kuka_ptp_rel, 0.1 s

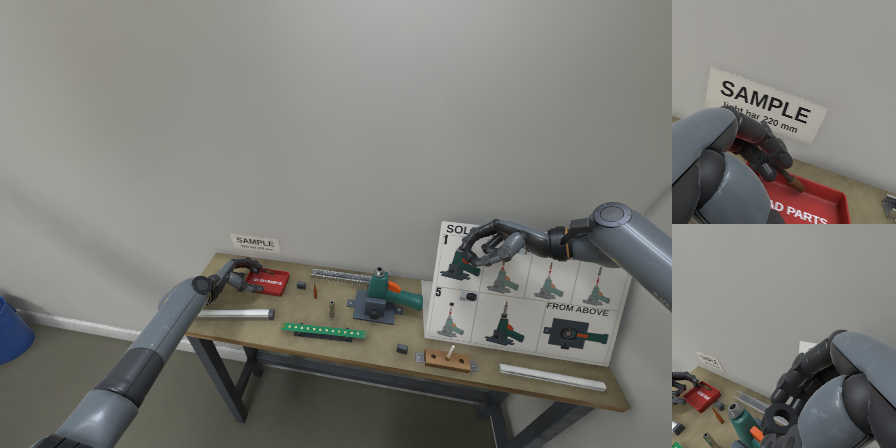R joints 38 59 -31 85 119 -56 6, 623 -185 263, -30 76 -58, 93 36 0, 23, tips 17 27 123, 25 67 124, 6 66 124, -14 43 56. L joints 9 30 -3 75 74 -29 15, 652 339 48, 40 -71 -57, -89 -46 -5, 55, tips 16 -11 123, 27 -83 124, 6 -82 125, -13 -40 67. Torso joints 702. Base. Camera 135 15 708, 76 14 -63, 18 -98 0

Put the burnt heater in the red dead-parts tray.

R: PTP_REL {A1 0.00, A2 -0.02, A3 0.01, A4 -0.06, A5 0.02, A6 -0.03, A7 -0.04}
R: GRIP(7.6)
L: PTP_REL {A1 -0.78, A2 0.74, A3 0.37, A4 1.94, A5 -1.13, A6 -0.65, A7 2.06}
L: GRIP(53.2)
